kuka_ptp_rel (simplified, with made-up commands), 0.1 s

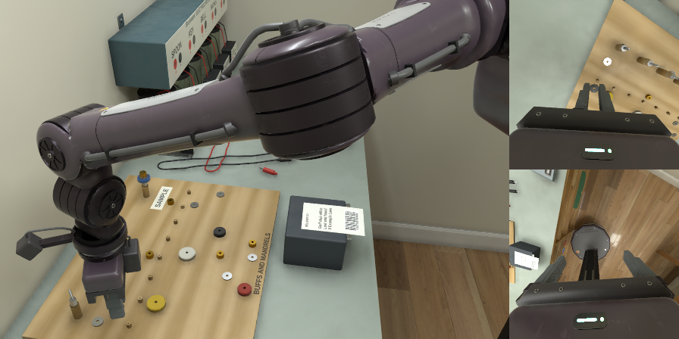R joints 157 23 -123 137 -43 40 -157, 298 -69 323, 0 0 -100, 0 -100 0, 110. L joints 88 122 -113 81 -65 5 134, 98 689 80, 1 1 -100, 100 -9 0, 16. Torso joints 831. Base. Camera -377 631 635, 78 -25 -58, -30 -95 1

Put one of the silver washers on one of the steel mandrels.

R: PTP_REL {A1 0.07, A2 0.12, A3 0.00, A4 0.13, A5 -0.01, A6 -0.01, A7 0.01}
L: PTP_REL {A1 0.51, A2 -3.78, A3 -0.07, A4 -5.45, A5 -1.14, A6 1.68, A7 2.45}
L: GRIP(0.2)
